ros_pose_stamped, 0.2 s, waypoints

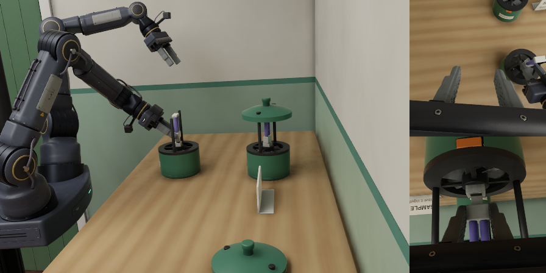R 477 132 139, 78 -12 -62, 16 99 0, 31. L 480 328 364, 53 -22 -82, -38 -92 0, 46. Camera 617 -1289 526, -3 96 -27, 100 0 -8
right_pose: {position: {x: 0.4771, y: 0.1316, z: 0.1392}, orientation: {x: 0.070, y: 0.896, z: -0.035, w: 0.437}}
right_gripper: {position: 0.0307}
left_pose: {position: {x: 0.4801, y: 0.3282, z: 0.3638}, orientation: {x: 0.935, y: -0.185, z: 0.296, w: 0.061}}
left_gripper: {position: 0.0464}

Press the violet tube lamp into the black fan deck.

right_pose: {position: {x: 0.4771, y: 0.1316, z: 0.1332}, orientation: {x: 0.070, y: 0.897, z: -0.034, w: 0.434}}
right_gripper: {position: 0.0000}
left_pose: {position: {x: 0.4806, y: 0.3277, z: 0.3641}, orientation: {x: 0.935, y: -0.185, z: 0.295, w: 0.061}}
